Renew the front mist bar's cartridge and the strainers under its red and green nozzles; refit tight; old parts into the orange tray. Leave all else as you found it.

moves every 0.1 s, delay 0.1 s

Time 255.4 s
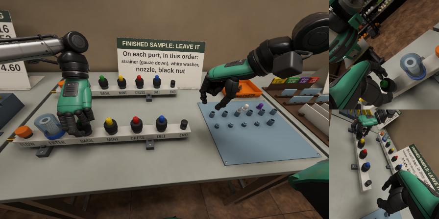C543 R537559322500600500419500559013t515527624i515566626m507543574r490540566l478539559e624523259 L441578313500600500490500599040t515481625i524426625m506425625r490460566l478461559e405523265 E481536

L500500499500479500500t502474492i498510497m500509496r500500497l501500497e491499493
L500499499500470500500t505460483i498518494m499516493
L500499499500459500500t506458481i498520494m499517493r500500497
L500498498500451499500t507457481i497522493m499519493r500500497l501500498e473499474
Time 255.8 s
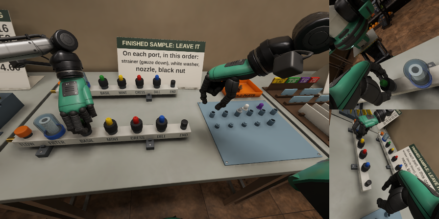C543 R537559322500600500419500559013t515527624i515566626m507543574r490540566l478539559e625523259 L441578313500600500460500592030t514475624i524431625m506431624r490460563l479461557e402523262 E481536

L500498497500448499500i497523493m500519493l501500498
L501498497500448499500r500500497l500500498
L501498498500448499500t508459481i497521493m500518493r500500497l500500498e472498460
L501498498500447499500t509463484i496517494m500515494l500500498
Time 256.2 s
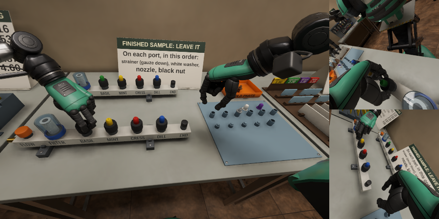C543 R537559322500600500419500559013t515527624i515566626m507543574r490540566l478539559e625523259 L441579313500600500405500532028t511475624i525432625m506432624r490460560l479461554e388523245 E481536

L501498498500447499500t509467488i497515496m500513496r500499498l500499498e479492457
L502498498500448499500t508470490i498514496m501511496
L502498498500452499500t507472490i498514496l500499499e490488466
L503498497500455499500t507474491i497513496m500510496r499499499l500499499
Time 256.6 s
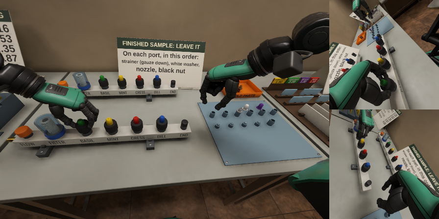C543 R537559322500600500419500559013t515527624i515566626m507543574r490540566l478539559e625523259 L441578313499600500406499465029t513475624i524431625m506431625r491460558l479460552e382520233 E481536

L504498497500458499500t507475492
L504498497500460499500t507473491i498514496m500511496l500499499e503478487
L504498497500461500500t508464486i498518494m500515494r500498499e503485494
L505498497499460501500t508461483i498520493m500517493e500501503
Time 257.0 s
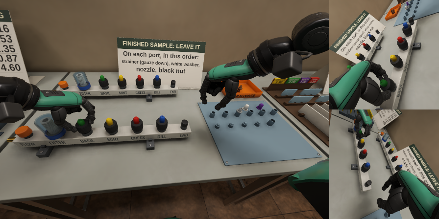C543 R537559322500600500419500559013t515527624i515566626m507543574r490540566l478539559e625523259 L440578313500600500446500416030t513476624i523431625m505431624r490459557l478459551e381513224 E481536

L505499497499458500500t509459482i498521493m500518492e501507512
L504499498500455500500m500519492
L504499498499451501500
L504499499499449501500t510462483m500518493e524481541
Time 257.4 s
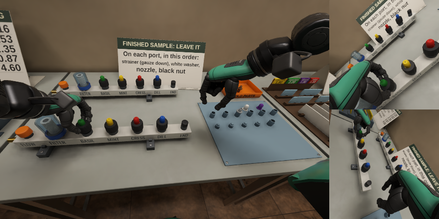C543 R537559322500600500419500559013t515527624i515566626m507543574r490540566l478539559e625523259 L440579313501600500506500400029t513475624i525431625m506431624r490457556l478458551e383513228 E481536

L504499499499448501500t509464485i496520493m500517493e529481544
L503499500499447501500t509466487i496519494m500515494e533486545
L503499500499447501500t508468488m500515495e534490542
L502499500499448501500i497518495m500514495e537491538
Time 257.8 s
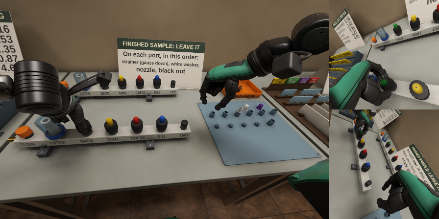C543 R537559322500600500419500559013t515527624i515566626m507543574r490540566l478539559e625523260 L441578313501600500574500432029t515475624i524430625m506431624r490457556l478458551e393507245 E481536

L501499501499448501500t505468488
L501499501499447501500m500513495e531499528
L500499501500447500500t503468488e532492521
L500498502500458500500e526488512
